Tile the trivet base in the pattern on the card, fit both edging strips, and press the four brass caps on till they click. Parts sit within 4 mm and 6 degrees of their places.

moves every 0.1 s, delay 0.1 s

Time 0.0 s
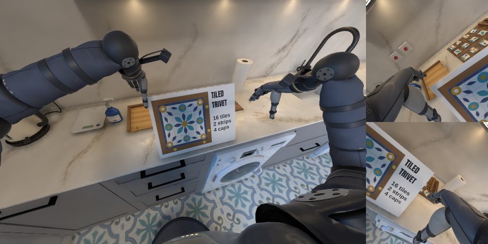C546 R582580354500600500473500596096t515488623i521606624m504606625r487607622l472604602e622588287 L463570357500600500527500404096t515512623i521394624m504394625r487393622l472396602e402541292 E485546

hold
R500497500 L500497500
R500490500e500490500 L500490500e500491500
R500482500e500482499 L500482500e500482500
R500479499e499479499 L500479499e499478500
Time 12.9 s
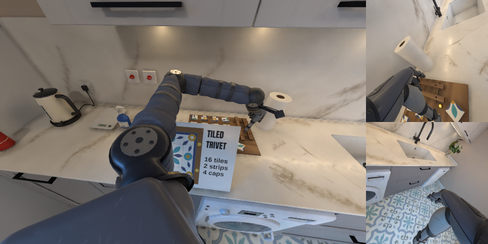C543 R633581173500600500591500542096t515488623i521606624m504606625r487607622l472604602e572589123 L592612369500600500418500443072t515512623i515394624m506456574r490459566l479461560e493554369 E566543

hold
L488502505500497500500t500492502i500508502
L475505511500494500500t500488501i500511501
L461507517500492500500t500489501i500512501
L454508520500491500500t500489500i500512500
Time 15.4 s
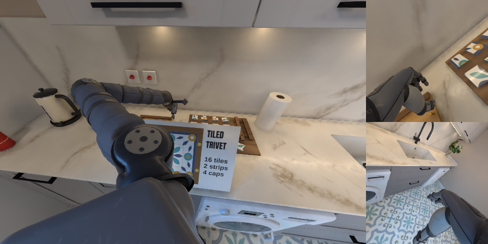C543 R633581173500600500591500542096t515488623i521606624m504606625r487607622l472604602e572589123 L483633415500600500485500401024t515481624i516426625m506457575r490460566l479461559e423552343 E566543

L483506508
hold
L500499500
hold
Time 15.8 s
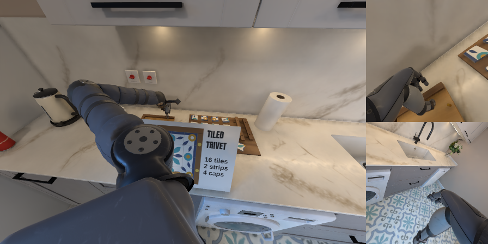C543 R633581173500600500591500542096t515488623i521606624m504606625r487607622l472604602e572589123 L474636419500600500490500401024t515481624i516426625m506457575r490460566l479461559e422552342 E566543

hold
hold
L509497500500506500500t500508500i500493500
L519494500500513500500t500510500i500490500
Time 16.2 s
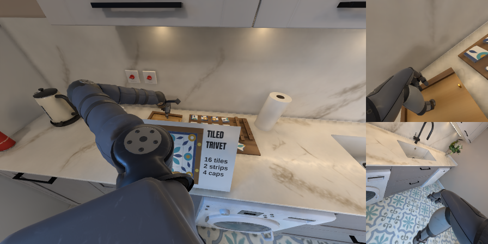C543 R633581173500600500591500542096t515488623i521606624m504606625r487607622l472604602e572589123 L474636419500600500490500401024t515481624i516426625m506457575r490460566l479461559e421552342 E566543

L530495501500520500500
L538498502500525500500
L541500502500528500500
L541500502500529500500
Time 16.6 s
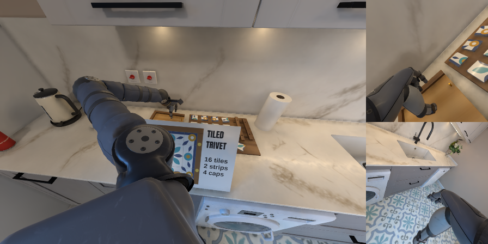C543 R633581174500600500591500542096t515488623i521606624m504606625r487607622l472604602e572589123 L486634420500600500464500407038t515490624i516416625m506457575r490460566l479461559e426550346 E566543

L541500502501529500500e520508517
L541500502501529500500
L541500501500529500500
L541500501500529500500
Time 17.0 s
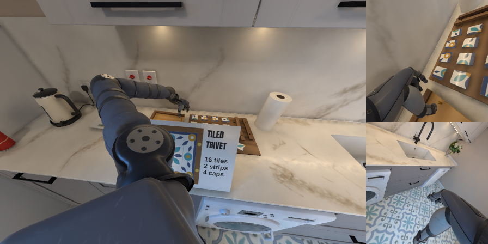C543 R633581173500600500591500542096t515488623i521606624m504606625r487607622l472604602e572589123 L503634421500600500428500430039t515490624i516416625m506457575r490460566l479461559e434553354 E566543

L541500501500529500500
L541500502500528500500
L543503502500528499500
L544507501500528499500
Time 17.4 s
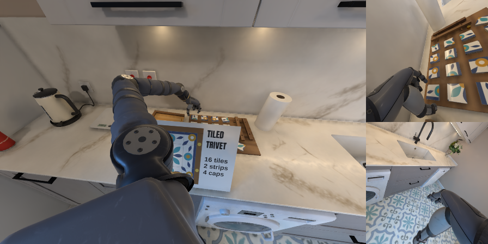C543 R633581173500600500591500542096t515488623i521606624m504606625r487607622l472604602e572589123 L521634422499600500406499465039t515490624i516416625m506457575r490460566l479461559e448556362 E566543

L540511501501525500500
L534512501501519500500
L519508501500510500500
L506503500
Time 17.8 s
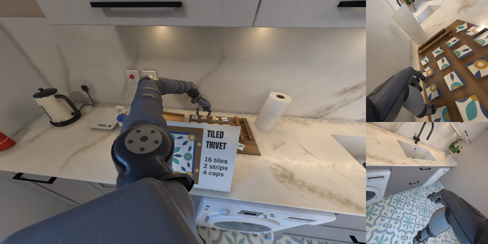C543 R633581173500600500591500542096t515488623i521606624m504606625r487607622l472604602e572589123 L538638422500600500400500500039t515490624i516416625m506457575r490460566l479461559e469559368 E566543

hold
hold
hold
hold
